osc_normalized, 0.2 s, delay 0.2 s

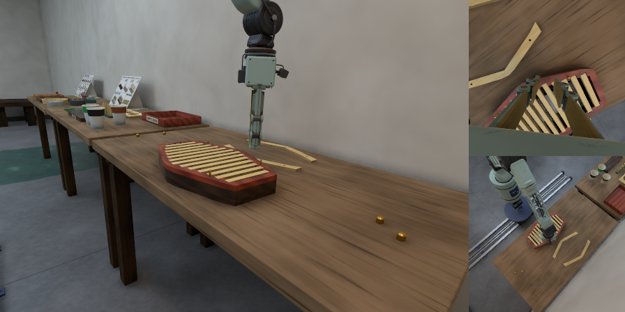R 868 -170 117, -1 -1 -100, -66 -75 1, 40. Camera 273 -741 307, 64 71 -29, 75 -66 4

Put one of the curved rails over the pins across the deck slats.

[0.180, 0.152, -0.047, 0.007, -0.008, -0.255, 0.55]
